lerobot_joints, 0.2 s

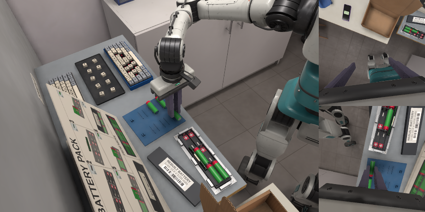R joints -28 74 33 121 79 -101 -45, 311 -454 36, 0 -1 -100, 91 -41 0, 15. L joints 141 31 -93 108 -41 97 -100, 291 92 325, 0 0 -100, 0 -100 0, 128. Torso joints 392. Base. Camera 766 -168 719, -51 -39 -77, -52 85 -8
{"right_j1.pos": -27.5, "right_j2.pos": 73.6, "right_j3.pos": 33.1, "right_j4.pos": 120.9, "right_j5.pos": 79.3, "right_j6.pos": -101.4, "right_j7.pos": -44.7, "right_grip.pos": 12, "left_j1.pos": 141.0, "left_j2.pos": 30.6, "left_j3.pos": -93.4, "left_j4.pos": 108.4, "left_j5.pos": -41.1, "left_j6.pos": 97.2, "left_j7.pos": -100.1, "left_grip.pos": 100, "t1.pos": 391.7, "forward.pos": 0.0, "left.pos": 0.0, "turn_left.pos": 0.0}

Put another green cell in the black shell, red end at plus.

{"right_j1.pos": -24.8, "right_j2.pos": 77.8, "right_j3.pos": 30.8, "right_j4.pos": 124.0, "right_j5.pos": 81.8, "right_j6.pos": -99.7, "right_j7.pos": -38.2, "right_grip.pos": 8, "left_j1.pos": 141.0, "left_j2.pos": 30.6, "left_j3.pos": -93.4, "left_j4.pos": 108.4, "left_j5.pos": -41.1, "left_j6.pos": 97.2, "left_j7.pos": -100.2, "left_grip.pos": 100, "t1.pos": 391.7, "forward.pos": 0.0, "left.pos": 0.0, "turn_left.pos": 0.0}
